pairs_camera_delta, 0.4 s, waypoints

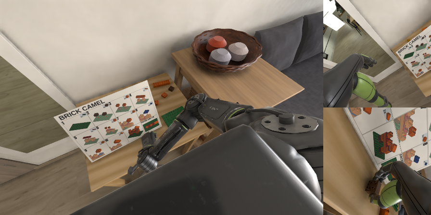R -42 190 709, 41 25 88, -54 -72 45, 31, tips 15 23 124, 24 68 125, 6 70 125, -10 40 66, -22 39 60. L -406 106 181, 0 53 85, 44 76 -48, 96, tips 15 12 123, 21 -106 124, 4 -106 125, -13 -107 122, -28 -104 102. Base. Head -26 58. Camera 1425, 0 -53 -85

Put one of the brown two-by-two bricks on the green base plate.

R: position x=+0 y=-1 z=-2 rotation rx=-2.2 ry=-3.1 rz=+2.0 grip=-16 thumb thumb_x=+0 thumb_y=+5 thumb_z=-1 index index_x=+0 index_y=-4 index_z=+0 middle middle_x=+0 middle_y=-3 middle_z=+1 ring ring_x=+0 ring_y=+0 ring_z=+0 little little_x=+0 little_y=+0 little_z=+0 | L: position x=+0 y=-1 z=+0 rotation rx=+0.0 ry=-0.1 rz=+0.0 | base forward=+0 left=+0 turn_left=+0.0
